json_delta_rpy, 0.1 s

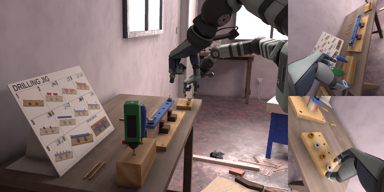R 501 -528 52, 0 0 -100, 95 32 0, 23, tips 13 14 104, 13 63 106, 5 37 62, -9 34 55. L 415 317 285, 1 0 -100, -86 51 -1, 48, tips 13 2 105, 12 -80 106, 5 -36 62, -9 -34 55. Base. Camera 303 1098 432, 27 -94 -23, -96 -27 0

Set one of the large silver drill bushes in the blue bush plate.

{"right": {"position": {"x": 0.1, "y": -0.4, "z": -4.0}, "grip": 0.18}}
